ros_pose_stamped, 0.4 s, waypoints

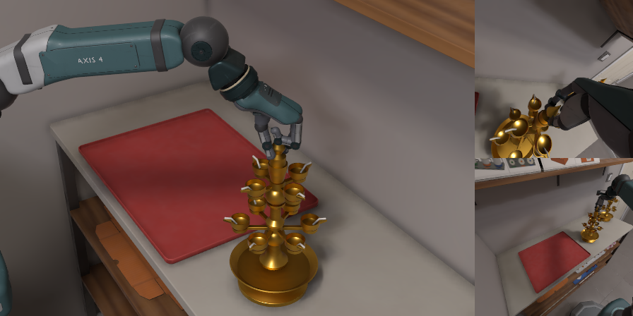R 568 -355 305, 9 8 -99, 69 -72 0, 0, tips 5 37 124, 25 56 126, 6 44 72. Base. Camera -29 -1129 930, 46 70 -55, 83 -55 0
pose: {position: {x: 0.5683, y: -0.3551, z: 0.3046}, orientation: {x: -0.926, y: -0.373, z: -0.057, w: 0.021}}
gripper: {position: 0.0000}
thumb: {thumb_x: 0.0046, thumb_y: 0.0369, thumb_z: 0.1238}
index: {index_x: 0.0249, index_y: 0.0560, index_z: 0.1256}
middle: {middle_x: 0.0062, middle_y: 0.0439, middle_z: 0.0724}
base: {forward: 0.0000, left: 0.0000, turn_left: 0.000}

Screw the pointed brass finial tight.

pose: {position: {x: 0.5679, y: -0.3558, z: 0.3044}, orientation: {x: -0.926, y: -0.373, z: -0.057, w: 0.022}}
thumb: {thumb_x: 0.0188, thumb_y: 0.0479, thumb_z: 0.1203}
index: {index_x: 0.0195, index_y: 0.0448, index_z: 0.1207}
middle: {middle_x: 0.0061, middle_y: 0.0438, middle_z: 0.0724}
base: {forward: 0.0001, left: 0.0000, turn_left: 0.000}
